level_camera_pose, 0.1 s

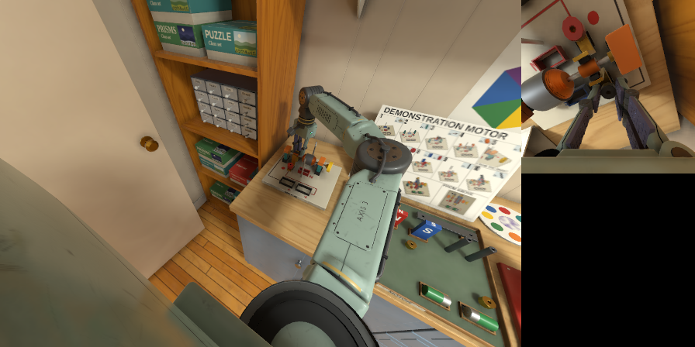R 178 500 624, 0 100 1, -52 -1 85, 24. Base. Camera 560, 0 72 69, 100 0 0
R545625406500600501448499585024 B500500500

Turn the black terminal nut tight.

R545625406500600501486499599016
